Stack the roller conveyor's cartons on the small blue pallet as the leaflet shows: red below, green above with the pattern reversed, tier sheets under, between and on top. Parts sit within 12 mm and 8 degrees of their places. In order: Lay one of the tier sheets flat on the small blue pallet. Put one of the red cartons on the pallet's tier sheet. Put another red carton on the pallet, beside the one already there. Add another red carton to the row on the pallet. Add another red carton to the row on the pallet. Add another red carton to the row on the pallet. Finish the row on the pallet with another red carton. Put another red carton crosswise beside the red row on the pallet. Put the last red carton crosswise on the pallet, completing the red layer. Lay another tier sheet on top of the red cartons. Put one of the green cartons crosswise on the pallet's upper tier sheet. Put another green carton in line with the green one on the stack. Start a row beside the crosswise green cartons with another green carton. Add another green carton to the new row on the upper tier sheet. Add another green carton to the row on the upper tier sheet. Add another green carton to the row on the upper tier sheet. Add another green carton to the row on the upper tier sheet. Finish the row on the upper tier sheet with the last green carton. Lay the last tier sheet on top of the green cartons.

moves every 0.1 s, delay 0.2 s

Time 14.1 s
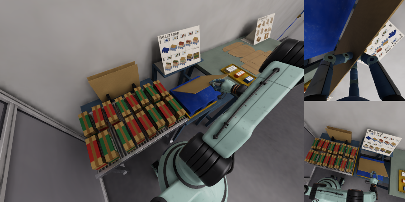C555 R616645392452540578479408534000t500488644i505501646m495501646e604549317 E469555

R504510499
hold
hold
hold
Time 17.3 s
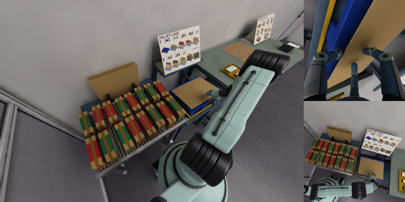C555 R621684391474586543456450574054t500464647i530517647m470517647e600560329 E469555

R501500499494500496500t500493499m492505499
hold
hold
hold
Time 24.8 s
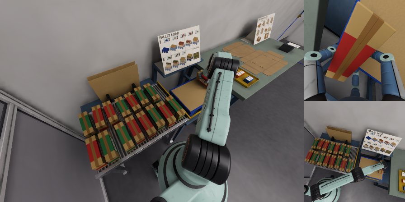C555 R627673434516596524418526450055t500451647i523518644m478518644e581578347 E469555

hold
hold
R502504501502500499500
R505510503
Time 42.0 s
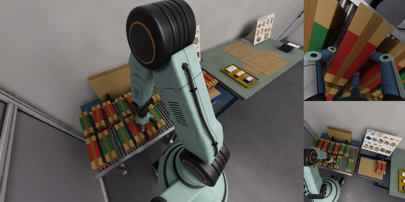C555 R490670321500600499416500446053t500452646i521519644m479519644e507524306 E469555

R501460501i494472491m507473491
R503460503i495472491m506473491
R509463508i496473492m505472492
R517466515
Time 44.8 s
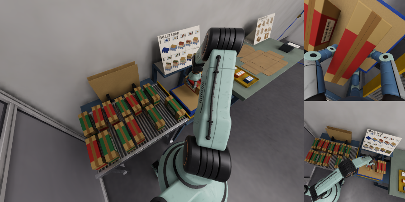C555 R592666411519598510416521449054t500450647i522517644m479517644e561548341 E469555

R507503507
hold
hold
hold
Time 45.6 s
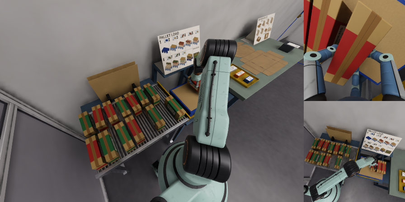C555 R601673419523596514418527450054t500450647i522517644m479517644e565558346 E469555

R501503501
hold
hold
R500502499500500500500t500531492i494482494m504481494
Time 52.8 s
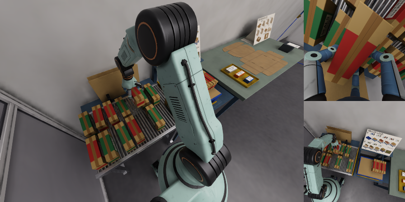C555 R471643369500600501417501445055t500451647i523518644m478518644e511526313 E469555

R558499521502501496500
R559499521503501496500
R559499521503501496500
R559499521502501495500
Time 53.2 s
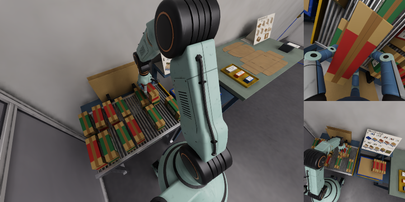C555 R496642378505600503416506446055t500451647i523518644m478518644e521524315 E469555

R558499521502501495500
R558499522503501496500
R558499522503501496500
R559500521503501495500
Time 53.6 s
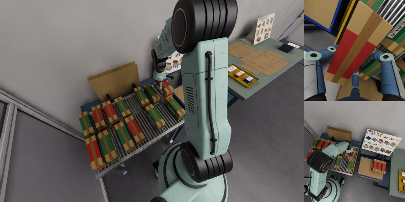C555 R522643387510599506416511447055t500451647i523518644m478518644e530524318 E469555

R557505521
R556513521502500496500
R553521520503500495500
R549527518503501495500
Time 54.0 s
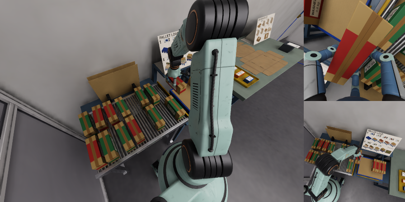C555 R547645396514599509416516449055t500451647i523518644m478518644e539527324 E469555

R545531516503500496500
R542533516503500496500
R540533515
R537531514502500497500
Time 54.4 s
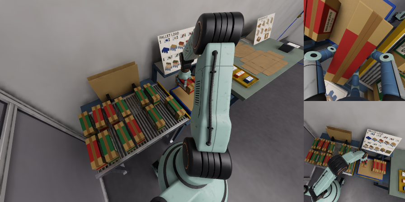C555 R570657404519598511417522449055t500451647i523518644m478518644e549536333 E469555

R528523511502500497500
R517514507502500497500
R507505503
R501500501
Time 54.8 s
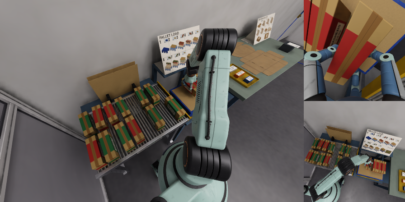C555 R585671409522597513417525450055t500451647i523518644m478518644e557548341 E469555

hold
hold
R502504502501500499500i494473492m505473492
R504511504
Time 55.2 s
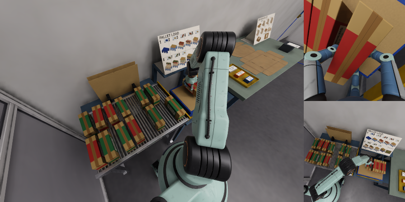C555 R588673410523596514418527450055t500451647i523518644m478518644e558550342 E469555

R503512503
R502508503
R501503501
R500500499501500499500
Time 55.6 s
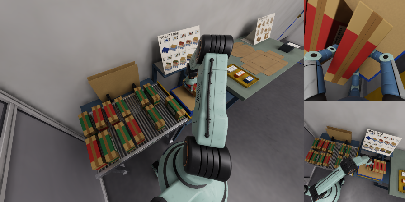C555 R589677412524596514418528450055t500451647i523518645m477518644e558554344 E469555

hold
hold
R501503500500501500500t500532492i494481494m506480495
Rt500511499i497495499m503495499
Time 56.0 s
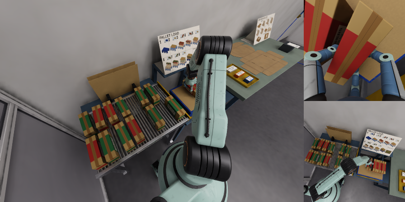C555 R589678412524596515418528450055t500451647i523518645m477518644e559554345 E469555

R500502500500500500500t500499500i501501500m499501500
Rt500497500i503502500m497501500
R500500499t500496500i505502501m495502501
R499497499t500489500i522510502m477510502
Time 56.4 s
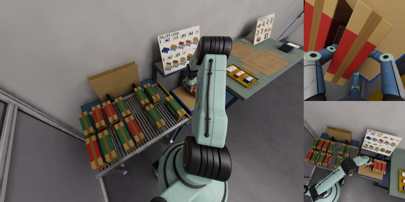C555 R589678412524596515418528451057t500449647i522518644m478519644e559555345 E469555

R498491499499500501500t500489500i521508502m479508502
R498488499498500503500t500491499
R502487500497500505500m493502500
R504487502496500507500i503500500
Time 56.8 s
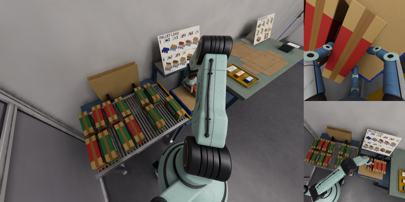C555 R589677412524596515418528451080t500439647i534524646m465524646e559554345 E469555

R506487504495500508500t500499500i502500500m498500500
R506487504495500508500t500508500i502500500m498500500
R499488498497500506500t500510500
R488489489499500503500
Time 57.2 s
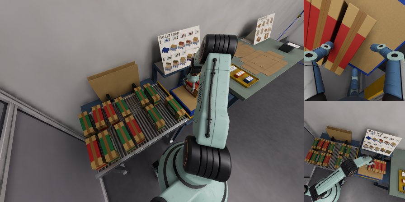C555 R590671413514599509415516449098t500435646i546527647m454527646e562553344 E469555

R474484478499500501500
R463479469499500501500
R456479464499500501500
R454482462499500501500
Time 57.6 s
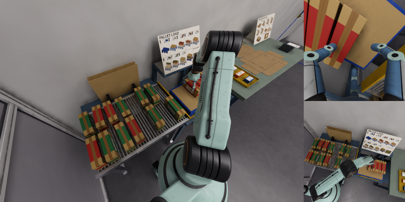C555 R585665408508599506415510449093t500444646i547527647m453527646e560547340 E469555

R453487460498500502500
R453491459
R452494459498500502500
R452496460
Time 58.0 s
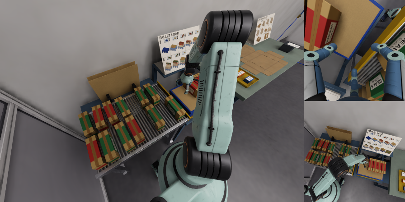C555 R565658392507600505415509449093t500444646i547527647m453527646e550532329 E469555

R451498460
R452500460499500502500
R452501459498500502500
R451501459
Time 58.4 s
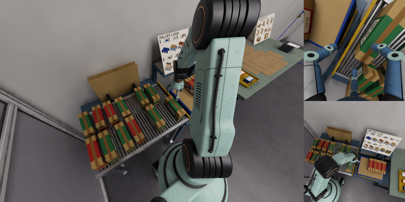C555 R544656374506600504414507449093t500444646i547527647m453527646e540523319 E469555

R451501459499500502500
R452501459499500502500
R452501460498500502500
R451501460
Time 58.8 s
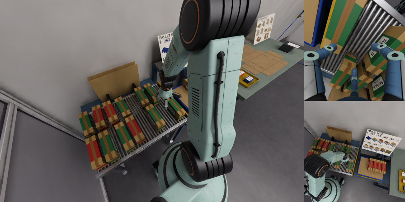C555 R523656357504600503414505449093t500445646i547527647m453527646e531519310 E469555

R451501459
R451501459499500502500
R451501460
R451501459498500502500
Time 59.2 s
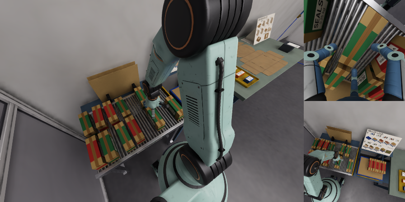C555 R503656339503600502414504449093t500445646i547527647m453527646e522517302 E469555

R452501459498500502500
R456501463498500502500
R466501471
R478500482
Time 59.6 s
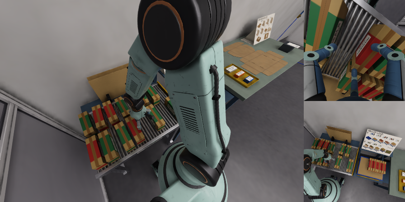C555 R482656322502600501414502449093t500445646i547527647m453527646e513517296 E469555

R488500491
hold
hold
R500500500500500501500
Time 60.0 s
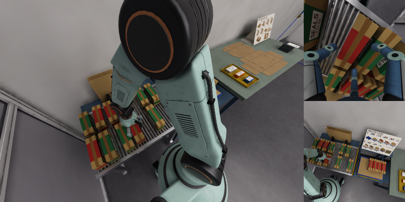C555 R472656313501600500414501449093t500445646i547527647m453527646e508518292 E469555

hold
hold
R500509500499499500500
R500518499
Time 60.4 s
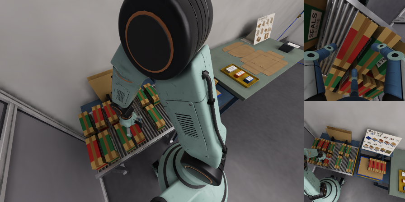C555 R471656313500600500414500449093t500445646i547527647m453527646e508517292 E469555

R500524499
R500525500t500505500i495497500m505497500
R500523500t500511500i489494500m511494500
R499519500
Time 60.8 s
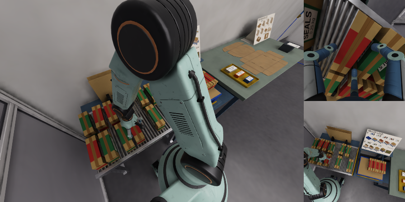C555 R471663312500600499414500448093t500445646i547526647m453527646e503521296 E469555

R500512500i495498500m504498500
R500504500t500501500i499500500
Rt500513499i486491497m514491497
Rt500525495i472482490m528482490
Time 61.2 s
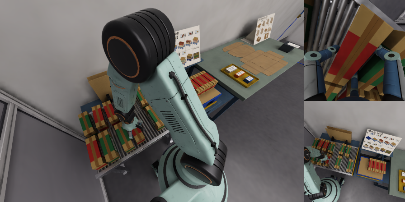C555 R471671312500600499414500448075t500452646i538523647m462522646e498526299 E469555

Rt500534490i464477483m536477483
Rt500534489i473478486m527477486
Rt500540487i480476488m520476488
Rt500537488i487476490m514475490
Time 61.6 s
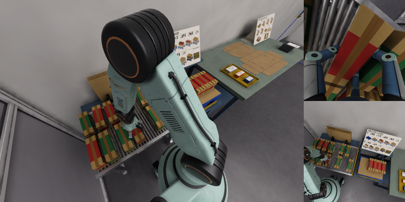C555 R471671312500600499415500448057t500453646i523521644m477521644e497526299 E469555

Ri488475490m513474490
Ri488474490m512473490
R500499500i489474491m511473490
R500492500i490473491
R501482500t500538488i491473491m510472490
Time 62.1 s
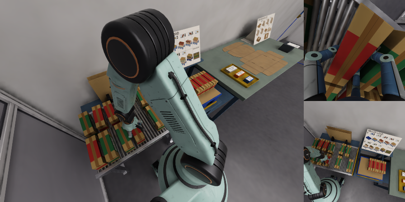C555 R471671312500600500414500448053t500453646i520520643m481520643e497526299 E469555

R502470501i492473491m509472490
R503463503i492473491m508472491
R507459506i493473491m507472491
R512459510501500499500i494473491m506472491
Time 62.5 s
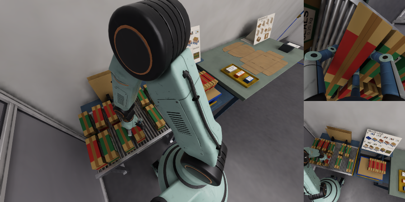C555 R472662313500600499414499448052t500451647i520518644m480518644e503522296 E469555

R522462519501500498500i495473491m505472490
R532467528501500497500t500540487i496473491m504472491
R541477537502500497500
R546488541502500497500
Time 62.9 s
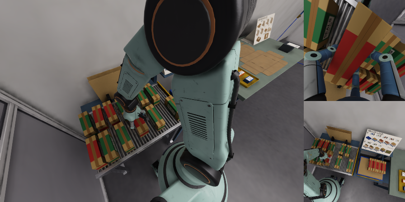C555 R479646319501600500414501448053t500450647i521517644m480517644e517513290 E469555

R547496542502500496500
R548498543503500496500
R549500543503500496500
R548500542503500496500
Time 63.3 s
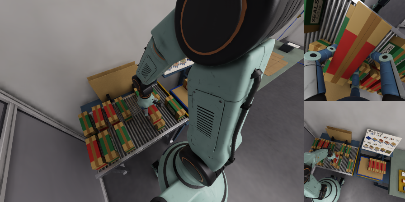C555 R499642336504600502415504448053t500450647i521517644m480517644e526511290 E469555

R548499543502500495500
R548499543503500495500
R549499543503500496500i497474492
R549499543503500496500
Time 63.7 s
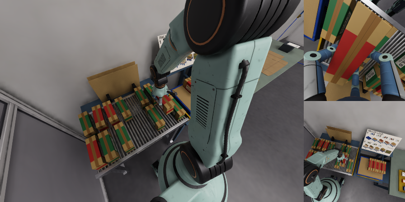C555 R520643355508600504415509448053t500450647i521517644m480517644e531513298 E469555

R549499543503500496500
R548500542503500496500
R548502543503500496500
R547507542503500495500
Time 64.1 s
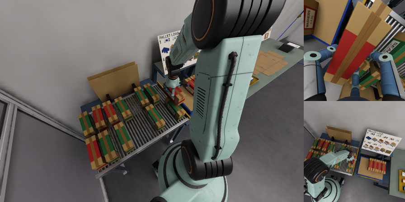C555 R538643371511599507415513449053t500450647i521517644m480517644e536517308 E469555

R544517539503500495500
R538527534503500495500
R530533528503500496500
R524535522503500496500
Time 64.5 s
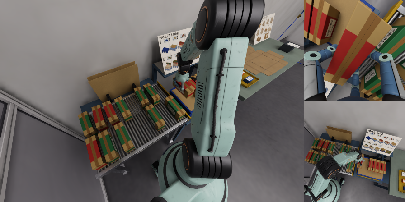C555 R560649390516598509416519449053t500450647i521516644m480517644e543525321 E469555

R520535518503500496500
R517534516503500496500
R513527513503500497500
R509519510
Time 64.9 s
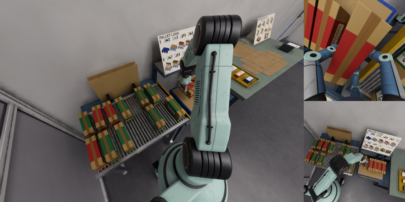C555 R571665399521597512417524450053t500450647i521517644m480517644e548537334 E469555

R505509505
hold
R500498500501500499500
hold
